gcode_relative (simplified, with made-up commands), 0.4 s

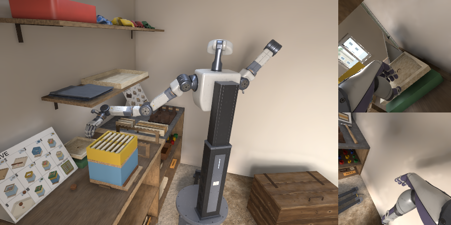R 412 -470 347, 0 0 -100, 100 0 0, 96, tips 15 -12 123, 21 106 124, 4 106 125, -13 107 122, -28 104 102. L 149 882 117, -31 23 -92, 73 -56 -39, 23, tips 15 -28 124, 21 -66 125, 4 -66 125, -12 -66 122, -28 -69 109. Base. Camera -1268 705 835, 90 -26 -36, -26 -97 5

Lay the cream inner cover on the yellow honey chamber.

T2 G91 G1 X-0.7 Y-0.4 Z-11.8 A0.0 B0.0 C0.0 S23.1
